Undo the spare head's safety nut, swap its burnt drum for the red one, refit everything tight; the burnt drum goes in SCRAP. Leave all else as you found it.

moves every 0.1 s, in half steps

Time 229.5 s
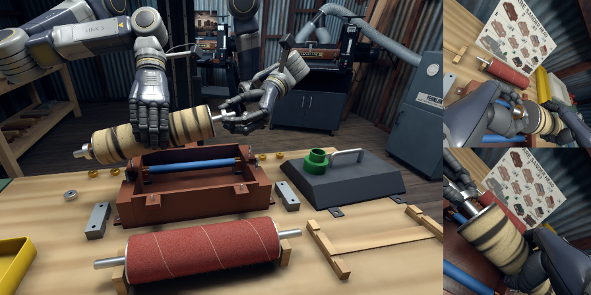C529 R465557365491600497523499403065t516508624i521588625m504589626r488589622l473585609e386518386 L503548371404521483476464590025t519473624i523434625m505432625r490457556l478458551e527562473

L504498505429514488500
L504498505429514488500
L504498505431514487500i498514496m500516494
R499492503 L506498504440512490500
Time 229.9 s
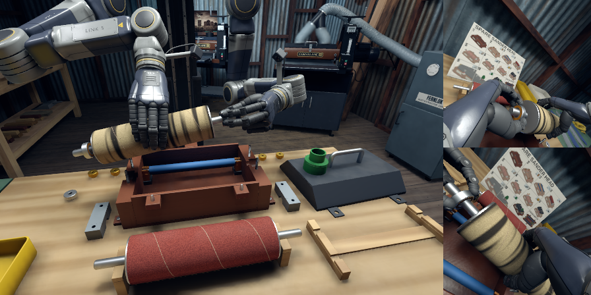C529 R465557365491600497522499403065t516508624i521588625m504589626r488589622l473585609e387518386 L503548371404521483486514598026t515473624i524435625m506431625r490457556l478458551e515563473

L506498504452510491500
L506498504470504496500
hold
L502498504496500500500
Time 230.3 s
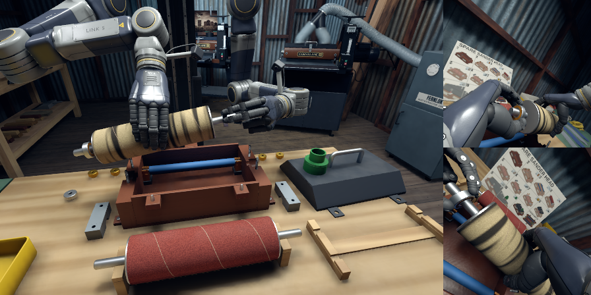C529 R465557365491599497522499402065t516508624i521588625m504589626r488589622l473585609e387518386 L503548371404521483491535593026t514473624i523435625m507431625r490457556l478458551e519563473

hold
hold
L502498504t497479493i499510497m500513495
L499498503t499493498i500503499m500505498
L497498503t500501500i500499500m500499500
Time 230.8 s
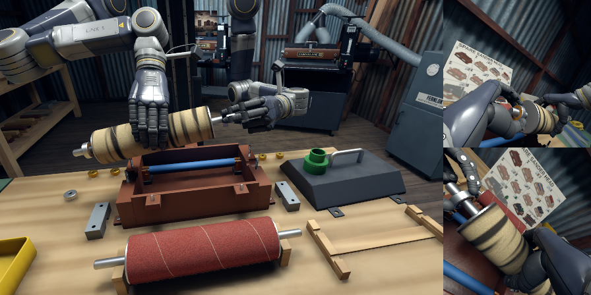C529 R465557365490599497522499402065t516508624i521588625m504589626r488589622l473585609e387518386 L503548371404521483491535593027t514474624i524435625m507431625r490457556l478458551e519563473

L495498504t500502500i500498500m500498500
Lt499502500i499497500m500497500
Lt499503500i500496500m500496500
Rt499553483i500469496r500492500 L502498504t500510500i500489500m500490500r500500503l500501504
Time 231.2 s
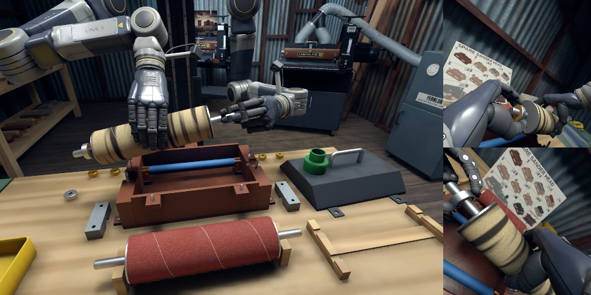C529 R465557365490600497522499402065t516508624i521588625m504589626r488589622l473585609e386518386 L502548371404521483491536593033t514477624i523431625m507427625r490457556l478458551e518563473

L504498505t501508500m500494500r500501504l500501503
Lt501505500m500498500r500502507l501502506
Lr500501504l501501503
Lr500499504l500500503
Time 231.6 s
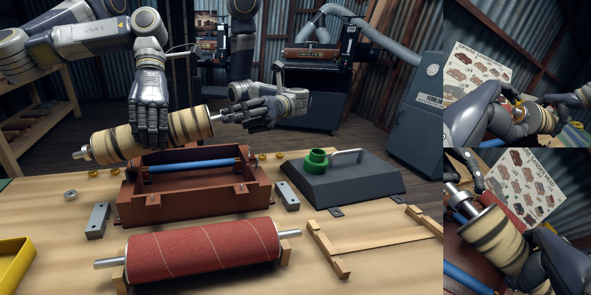C529 R465557365491600497522499402065t514508624i522588625m504589626r488589622l473586609e386518386 L503548371404521483491536593048t515485624i524422625m507422626r490459562l478460556e519563473

Lr500500502l500500502
Lr500500502
L496502506498498501500
L494504505r500501501l501500501
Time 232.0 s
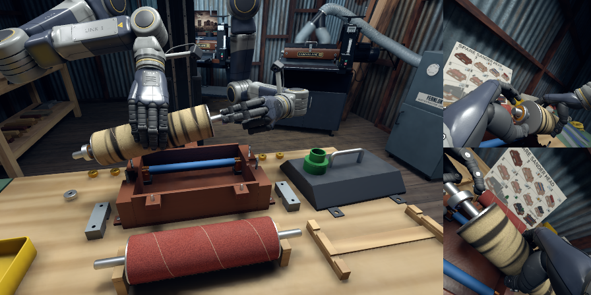C529 R465557365491600497522499402065t514508624i522588625m504589626r488589622l473586609e386518386 L503548371404521482491537593048t515485624i524422625m507422626r490459564l478461558e517563473

L495500504499498503500r500501501
Lr500501501
hold
Lr500500501
Rt502553483i499470496m501481496
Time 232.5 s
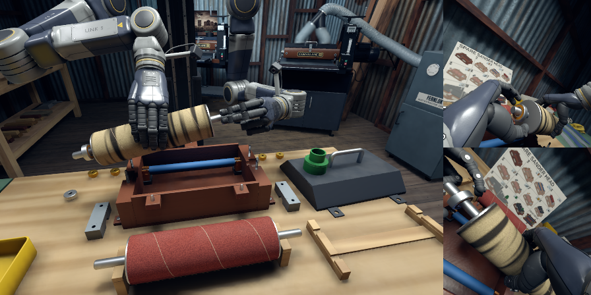C529 R465557365491600497522499402065t514508624i522588625m504589626r488589622l473586609e386518386 L502548371404519481489537592048t515485624i524422625m507422626r490460566l479460559e515563473

hold
Lt500492500i500509500m500509500
Lt500488500i500512500m500512500
Lt500488500i500512500m500513500
Lt500491500i500506500m500506500
